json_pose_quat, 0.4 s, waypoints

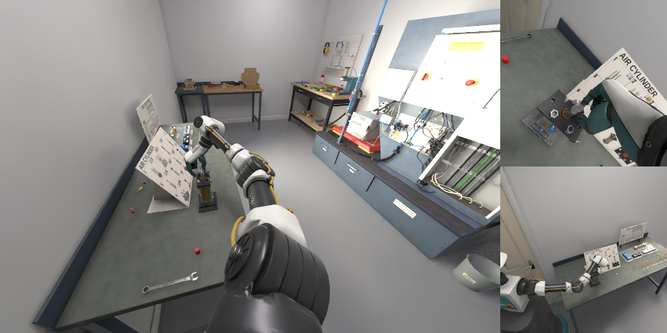R 412 -616 1037, 1 0 -100, 73 69 1, 8, tips 14 29 124, 17 60 126, 6 45 70, -10 42 62, -21 40 57. Base. Head -74 35. Camera 21 -92 1510, 21 -79 -58, -96 -27 1
{"arm": {"position": [0.412, -0.616, 1.037], "rotation": [0.003, 0.396, 0.918, 0.002], "gripper": 0.008, "thumb": [0.014, 0.029, 0.124], "index": [0.017, 0.060, 0.126], "middle": [0.006, 0.045, 0.070], "ring": [-0.010, 0.042, 0.062], "little": [-0.021, 0.040, 0.057]}, "base": [0.000, 0.000, 0.000], "head": [-1.300, 0.608]}

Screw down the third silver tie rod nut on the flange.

{"arm": {"gripper": 0.000, "thumb": [0.007, 0.040, 0.124], "index": [0.025, 0.050, 0.125], "little": [-0.022, 0.040, 0.056]}, "head": [-1.299, 0.608]}
